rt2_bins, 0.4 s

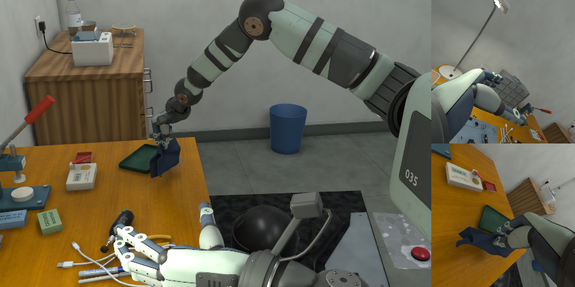R 510 -575 96, 1 0 -100, 57 -82 1, 0, tips 13 31 106, 21 44 106, 5 45 107, -8 35 52. L 523 110 334, 32 -95 3, -95 -32 4, 81, tips 13 10 103, 18 -89 104, 3 -89 105, -11 -90 102. Camera 527 520 628, -13 -89 -44, -99 14 0

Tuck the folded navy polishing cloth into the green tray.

0 113 96 113 127 130 178 255 128 128 128 128 128 128 128 128 128 128 128 128 128 128 128 128 128 128 0 128 128 128 128 128 128 128 128 128 128 128 128
